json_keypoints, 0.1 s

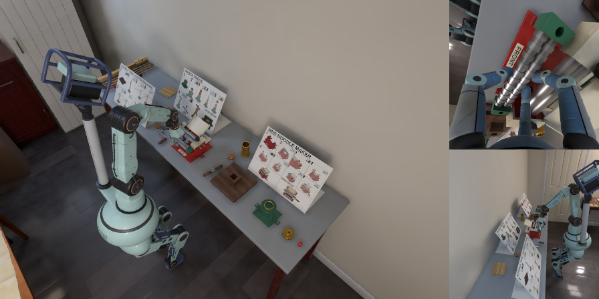R 373 101 102, 18 0 -98, 98 1 18, 32, tips 0 -30 147, 15 14 144, -16 13 144. Base. Camera -227 -955 1396, 44 48 -76, 73 -69 -2
{"arm": {"points": [351.1, 101.1, 220.0, 347.1, 100.5, 97.3, 398.0, 100.8, 106.6], "thumb": [0.0, -30.4, 146.8], "index": [15.1, 13.6, 143.7], "middle": [-16.0, 13.4, 144.2]}, "base": [0.0, 0.0, 0.000]}

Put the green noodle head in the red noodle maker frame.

{"arm": {"points": [351.1, 101.1, 219.0, 354.4, 100.5, 97.6, 390.8, 100.7, 104.2], "thumb": [0.0, -17.6, 142.2], "index": [11.1, 6.0, 141.0], "middle": [-11.4, 6.3, 140.5]}, "base": [0.0, -0.2, 0.000]}
